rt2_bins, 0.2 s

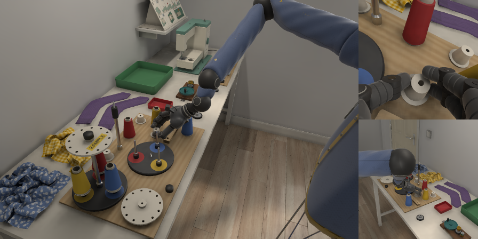R 811 -2 795, 68 29 -67, 56 -80 21, 20, tips 0 -23 175, 15 15 175, -15 25 178. Base. Camera 223 684 1503, 45 -67 -58, -81 -58 4

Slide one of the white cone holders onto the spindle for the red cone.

0 128 128 132 128 128 128 246 128 128 128 128 128 128 128 127 127 128 128 128
